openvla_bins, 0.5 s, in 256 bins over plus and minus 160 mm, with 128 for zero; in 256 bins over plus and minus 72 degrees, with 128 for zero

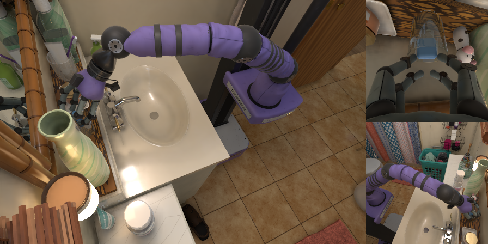R -319 -23 622, -64 68 36, 59 73 -35, 39, tips 18 -27 147, 18 28 147, -18 13 143, -18 -15 143. Camera 1629, 11 -50 -86

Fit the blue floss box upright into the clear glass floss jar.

128 126 129 128 128 128 83 128 127 128 128 128 128 128 136 130 128 120 130
